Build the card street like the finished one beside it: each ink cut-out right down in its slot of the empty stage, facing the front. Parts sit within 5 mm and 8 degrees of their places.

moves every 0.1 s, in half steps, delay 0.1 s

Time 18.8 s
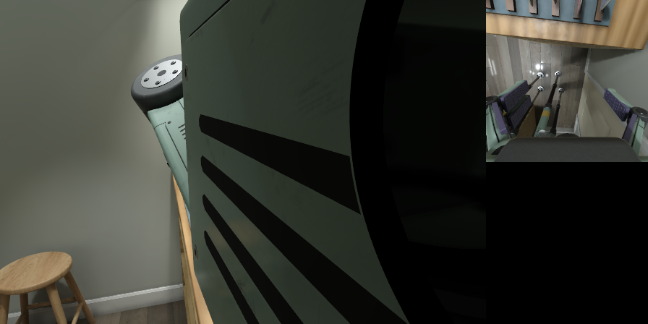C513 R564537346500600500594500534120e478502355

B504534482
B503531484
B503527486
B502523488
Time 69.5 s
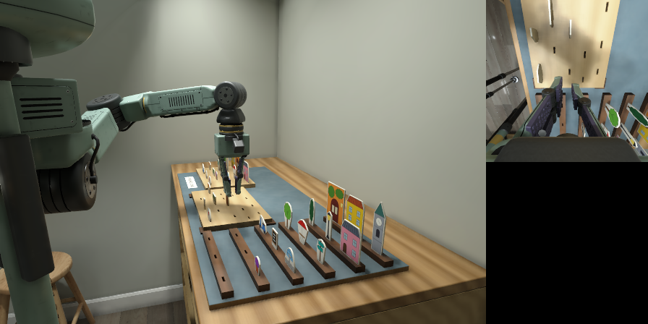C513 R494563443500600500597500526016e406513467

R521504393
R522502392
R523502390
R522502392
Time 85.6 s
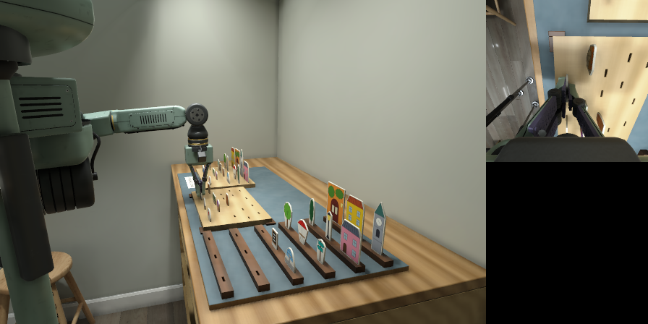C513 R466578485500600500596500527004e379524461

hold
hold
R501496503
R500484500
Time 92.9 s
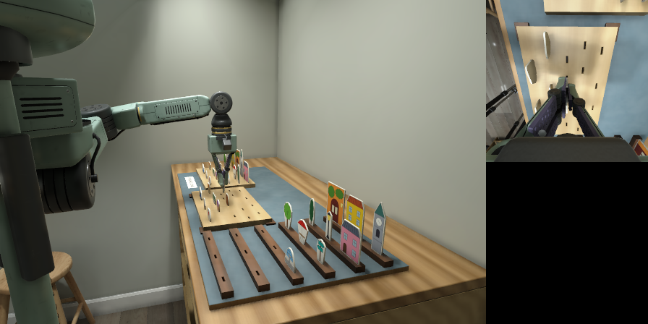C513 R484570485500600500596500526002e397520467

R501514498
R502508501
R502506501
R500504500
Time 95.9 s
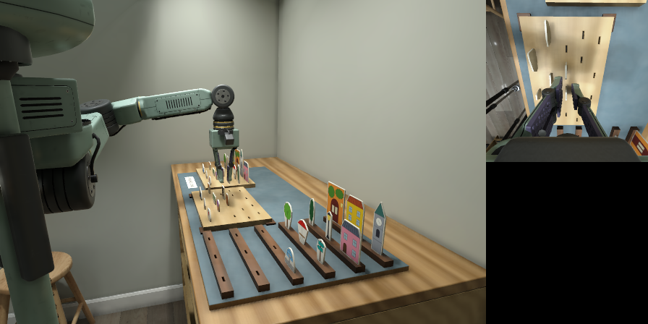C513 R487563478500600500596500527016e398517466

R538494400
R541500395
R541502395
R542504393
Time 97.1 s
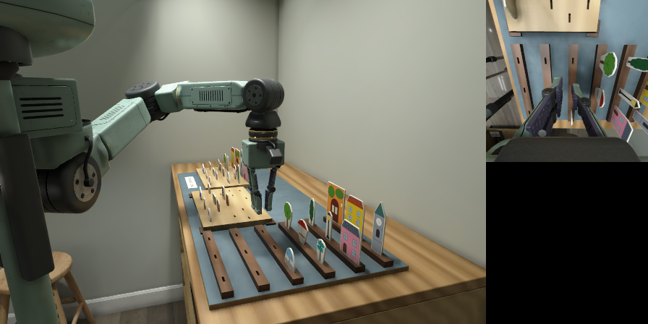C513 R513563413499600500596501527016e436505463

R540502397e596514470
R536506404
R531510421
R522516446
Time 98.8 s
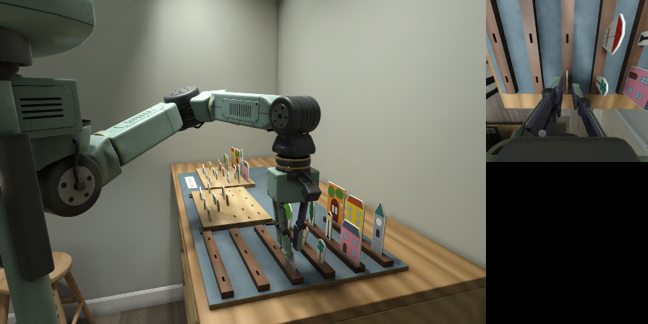C513 R524572386500600500596500527016e464510453

R500522500
R500512500
hold
R500500500
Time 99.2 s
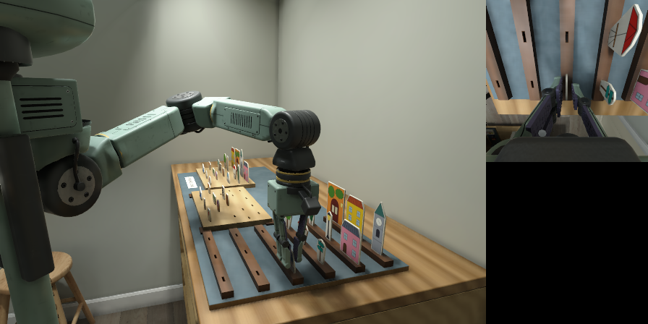C513 R524578386499600500596501527016e464512453

R500498500500500500484
hold
R500500500
hold
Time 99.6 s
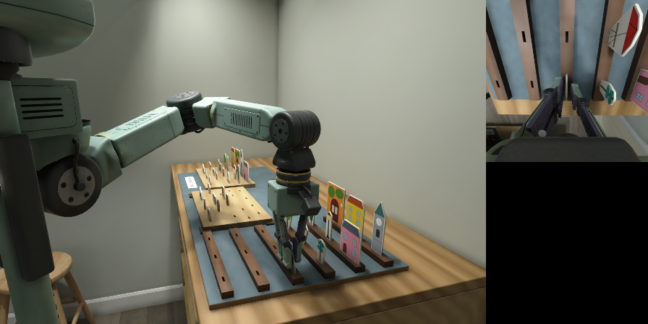C513 R524578386499600500596501527010e464512453

hold
hold
hold
hold
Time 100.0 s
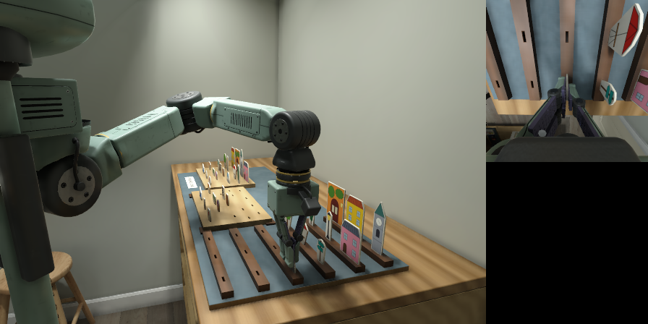C513 R524578386499600500596501527002e464512453

R500498500
R500488500
R499476502
R495466513
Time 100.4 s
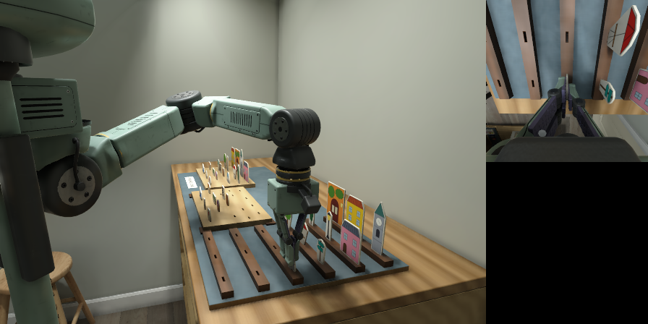C513 R524576386499600500596501527002e464512453

R486464531
R474472556
R463482580500500500500
R457490595
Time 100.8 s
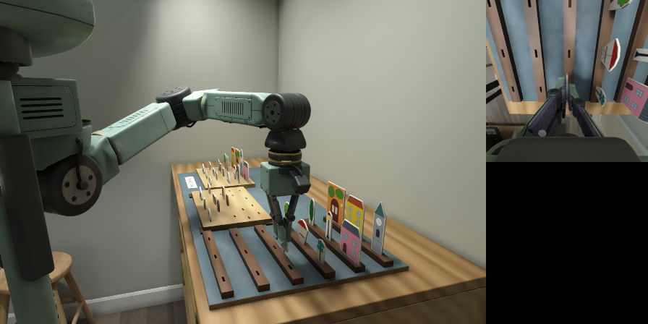C513 R520570394500600500596500527002e457509456

R455494600
R456494599
R454494602
R455494600
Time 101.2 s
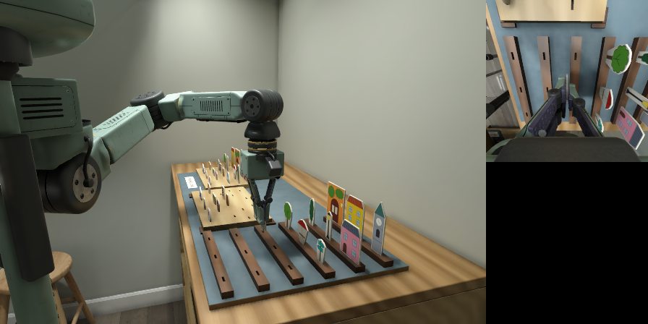C513 R510568415500600499596500527002e437511465

R454496602
R455496600
R456496594
R461502584
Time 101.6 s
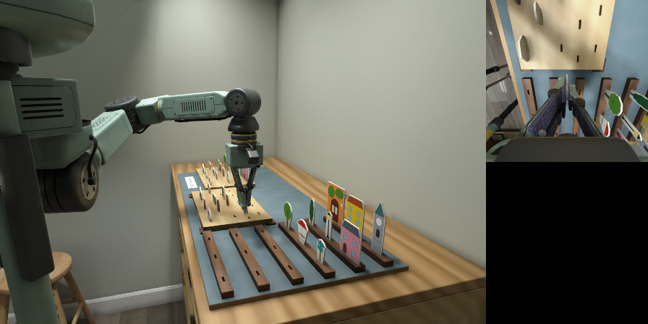C513 R500567436500600499596500527002e418515468

R469512570
R482522542
R491524520
R497522505
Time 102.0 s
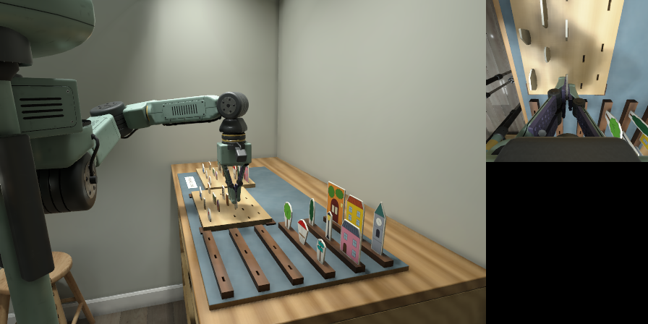C513 R495570449500600499596500527002e407518468

R499516502
R500512500
R500508500
hold
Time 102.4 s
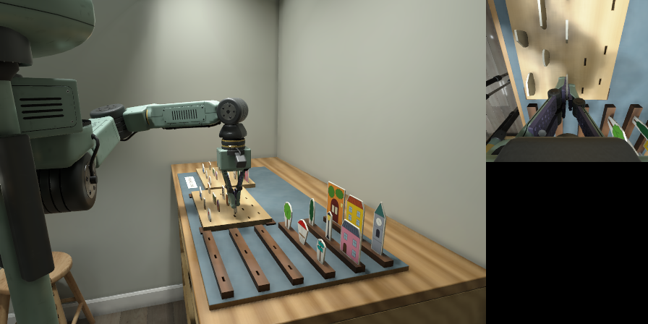C513 R494573449500600500596500527002e407520468

R500502500
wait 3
R501502498
R501506498
R501510498
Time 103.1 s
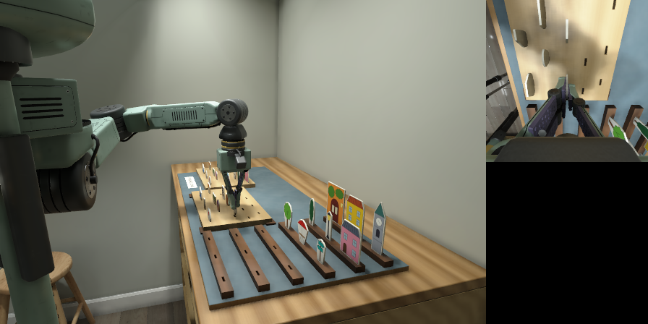C513 R495574449500600500596500527002e407521468

R498512499
R498514499
R500516500
R500516500
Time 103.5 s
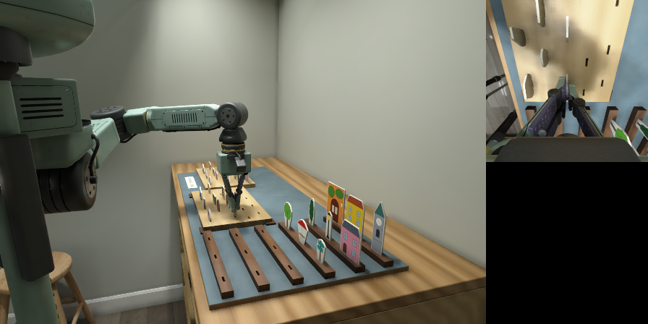C513 R494576449500600500596500527002e407521469

R500514500
hold
hold
R500506500500500500510
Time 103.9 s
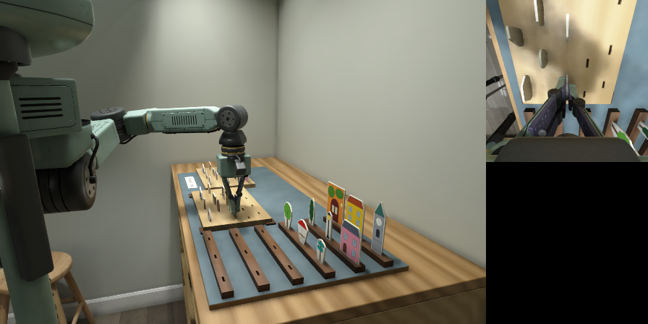C513 R494577449500600500596500527002e407522469

R500502500
hold
hold
R500498500
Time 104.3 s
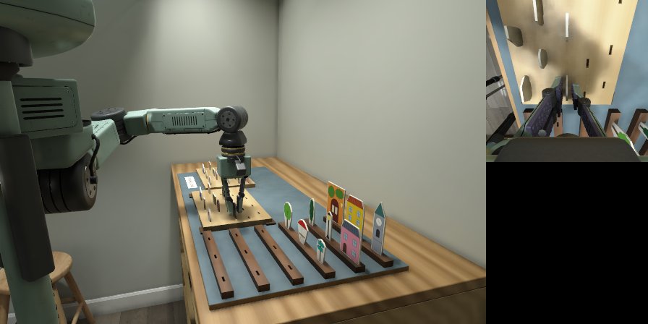C513 R494578449500600500596500527016e406522469

R500496500
R500486500
R502470501
R505448498
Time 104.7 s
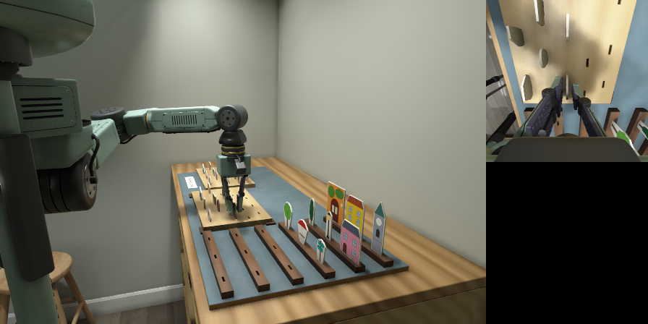C513 R494576449500600500596500527016e406522469

R510432494
R526432485
R546444475
R568464462
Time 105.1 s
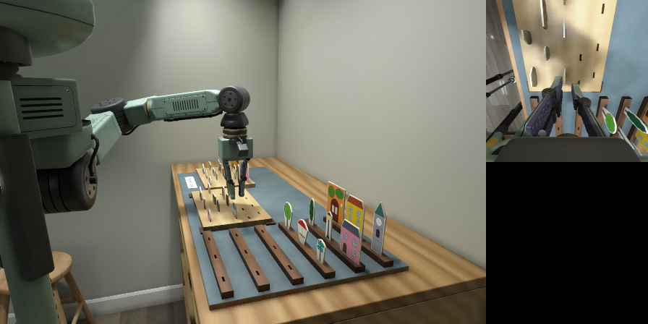C513 R497564447500600500596500527016e410515468

R585478453
R590486451
R590490451
R581496455
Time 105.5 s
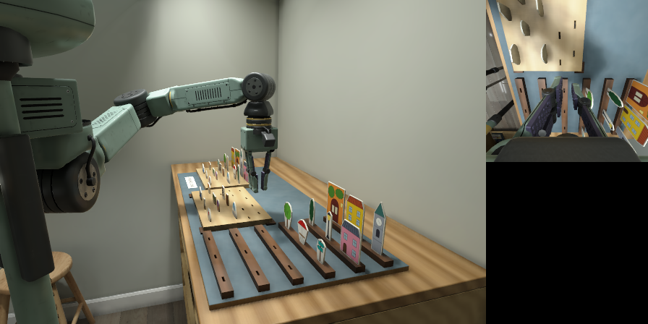C513 R513558439500600500596500527016e428510466

R566502463
R545510476
R527518487
R512520495
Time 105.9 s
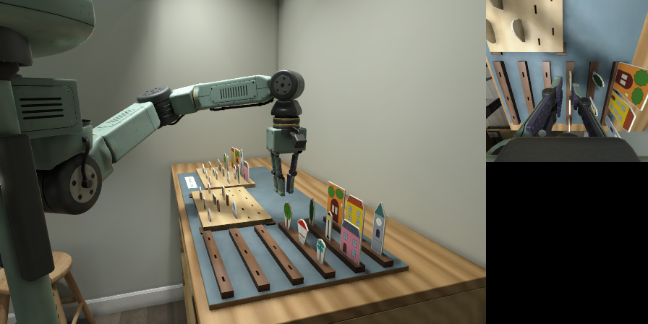C513 R528558431499600500596500527016e444509462

R504516497
R501510498
R500506500
hold
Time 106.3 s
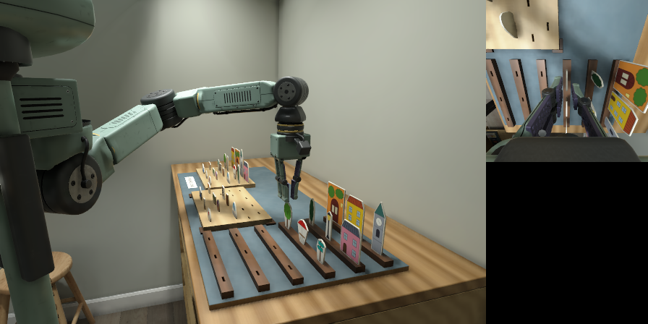C513 R529561430500600500596500527016e445511462

hold
hold
R499510502
R499520502
R500534500
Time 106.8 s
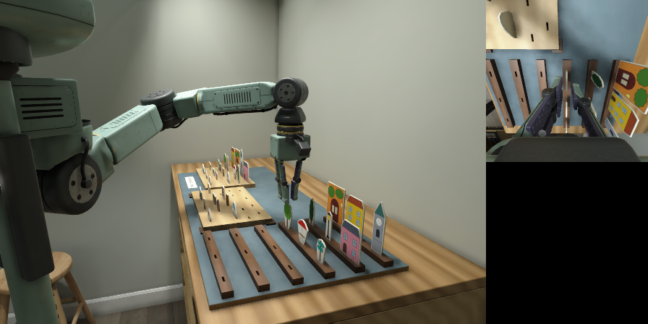C513 R529562430500600500596500527016e445511462

R500540500
R498536499
R497524501
R500512500
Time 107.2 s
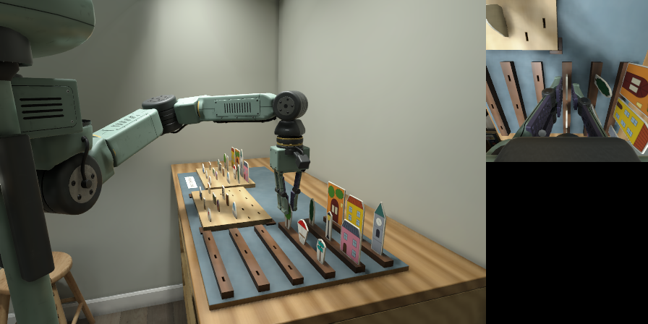C513 R529570430500600500596500527016e445514463

hold
hold
R500498500500500500484
hold
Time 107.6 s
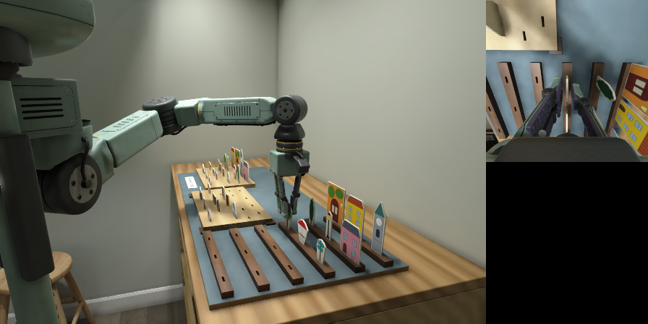C513 R529571430500600500596500527016e445515464

hold
hold
hold
hold
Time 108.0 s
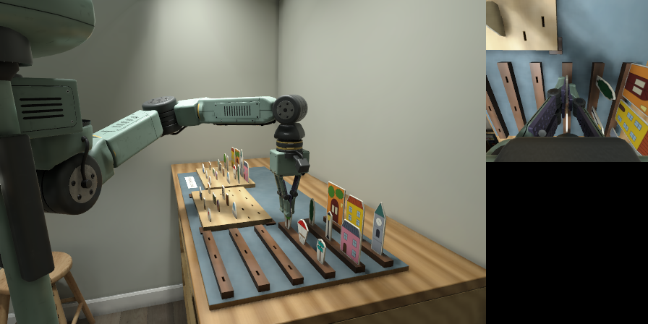C513 R529571430500600500596500527003e445515463

hold
hold
R500498500
R500488500
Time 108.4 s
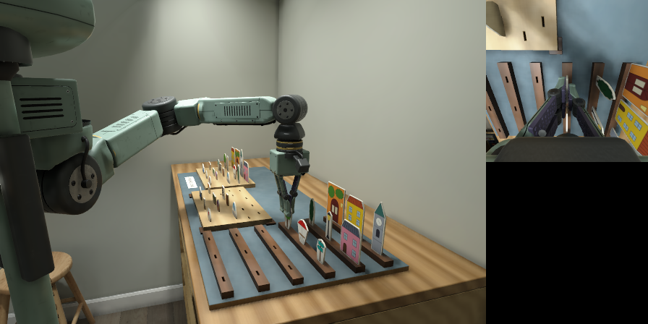C513 R529571430500600500596500527002e445515463

R499476502
R492466514
R483464532
R468472560
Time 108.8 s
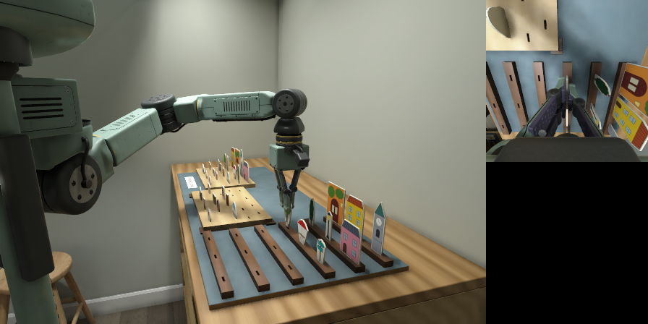C513 R529567431500600500596500527002e444513463

R457484579
R449492593
R447494601
R447494601
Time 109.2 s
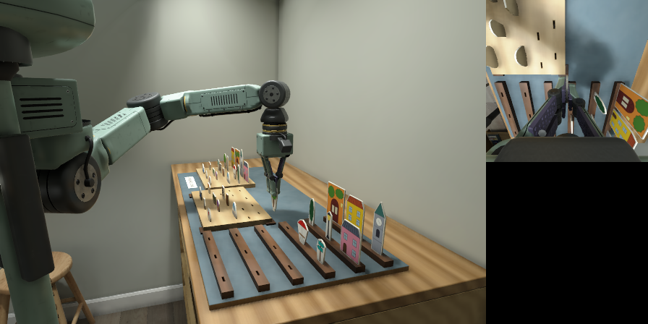C513 R520563446500600500596500526002e432513466

R447496598
R447496598
R448496597
R447496601
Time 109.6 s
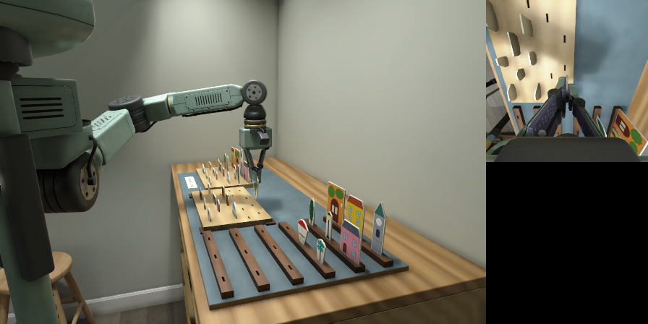C513 R509561467500600500596500526002e419515468

R448496599
R446496600
R448496597
R452502588
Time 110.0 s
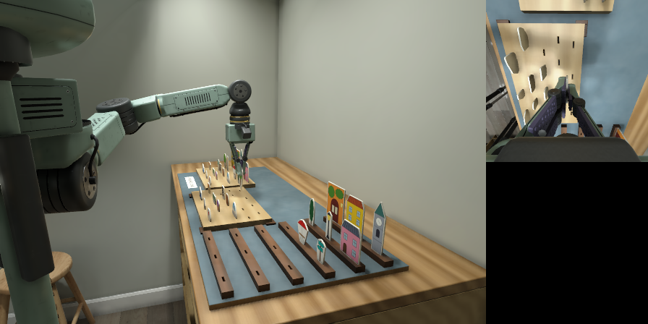C513 R499561486500600499596500526002e411516468

R463510573
R477520547
R487526525
R495524509
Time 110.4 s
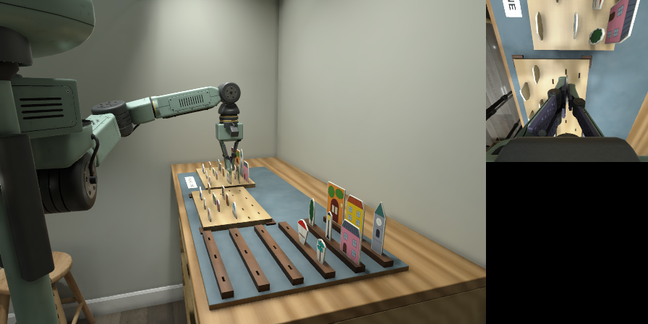C513 R489562504500600500596500527002e408518468

R499518502
R501512498
R501508498
hold
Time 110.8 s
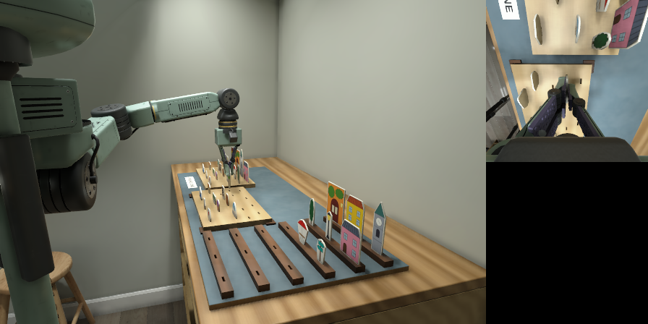C513 R488566505500600500596500527002e407520468

R500502500
R500502500
hold
hold
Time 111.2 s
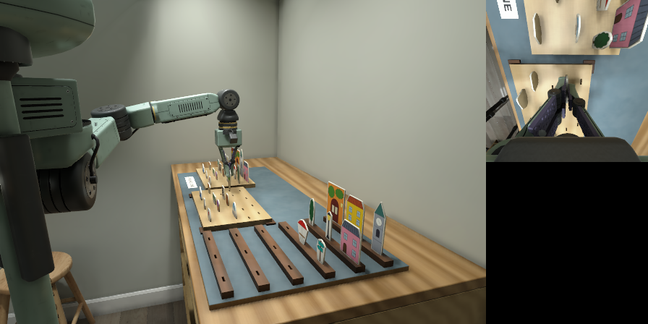C513 R489567505500600500596500527002e407520468

hold
R501502498
R499504497
R498508499
R500512500
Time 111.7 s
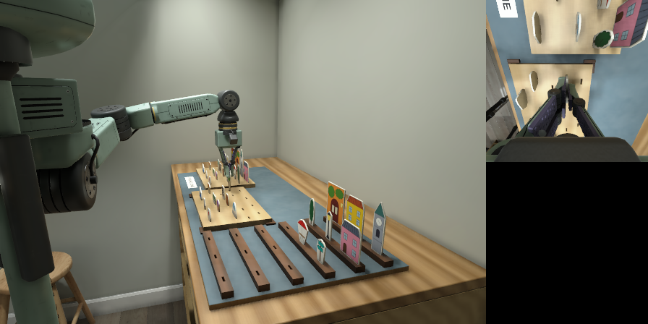C513 R488568504500600500596500526002e407521468

R500516500
R500516500
R500516500
R500514500
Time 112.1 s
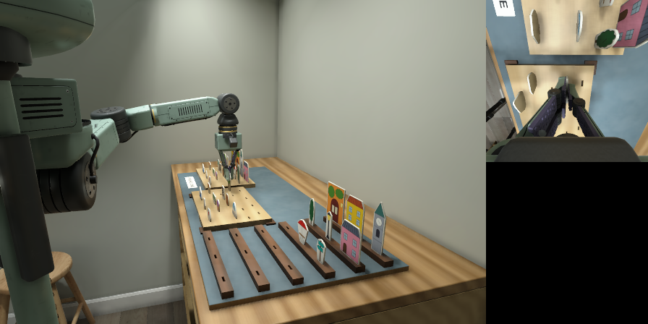C513 R488570505500600501596500526002e406522469

hold
hold
R500506500498500499510
R500502500
hold
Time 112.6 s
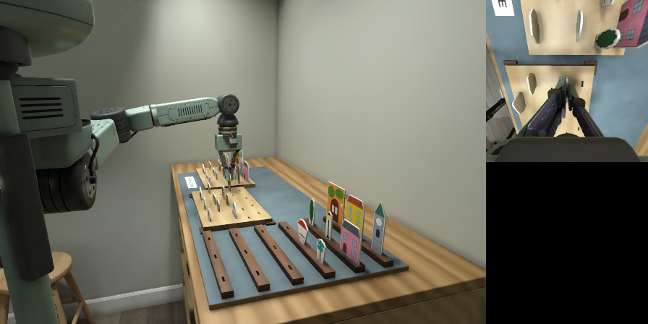C513 R488571505500600500596500526003e406522469

hold
R500498500
R500496500
R500484500
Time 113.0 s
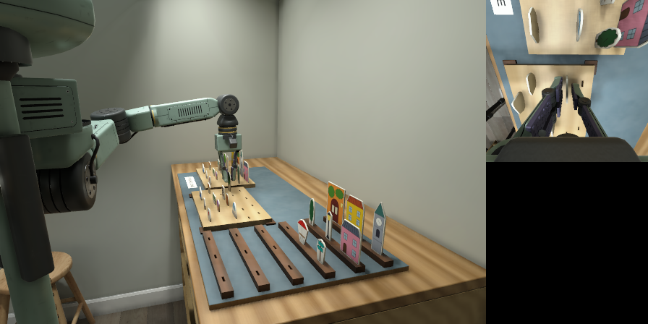C513 R488571505501600500596499526016e406522469

R501468498
R503444495
R508430486
R516438466
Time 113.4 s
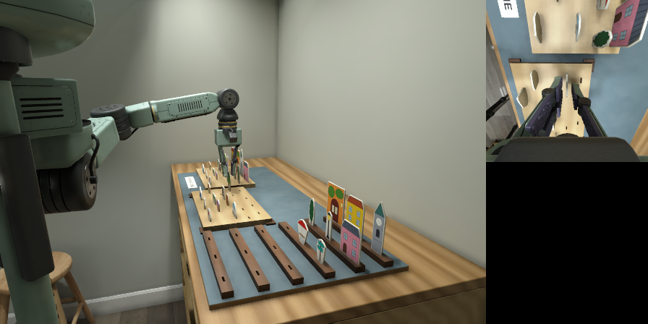C513 R489565504501600500596499527016e407519468

R528456445
R538480423
R546496407499502502500
R548504399
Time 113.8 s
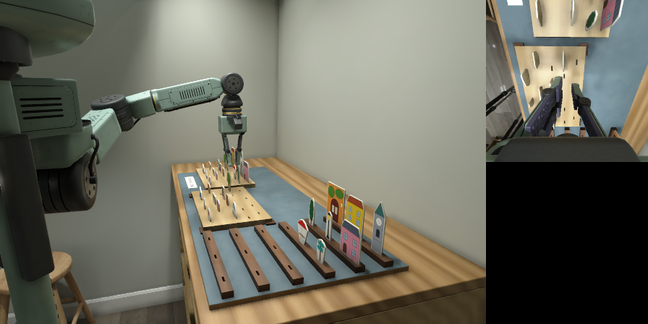C513 R494555493501600500596499526016e409513467

R550506395500500500500
R549506397
R550506395
R549506397
